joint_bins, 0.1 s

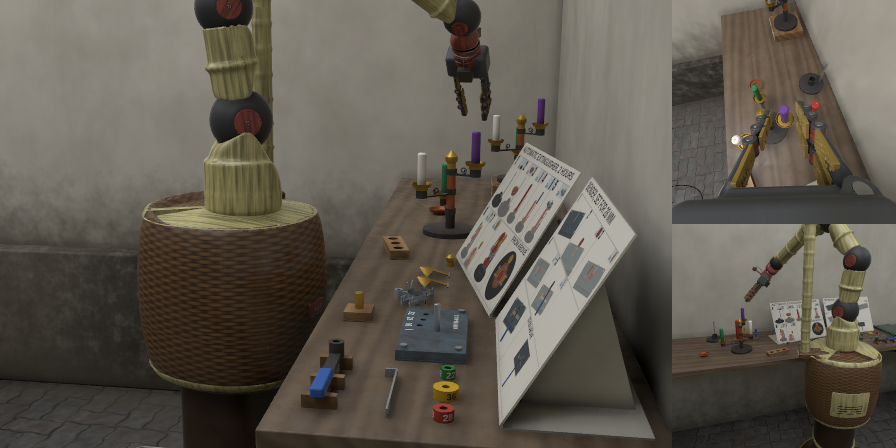R joints -44 -8 37 93 51 42 94, 368 523 327, -7 65 -76, 100 9 -1, 38. Torso joints 261. Camera 945 -1457 499, -42 88 -22, 90 43 -1

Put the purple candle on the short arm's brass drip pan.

134 122 128 132 127 132 125 145 128
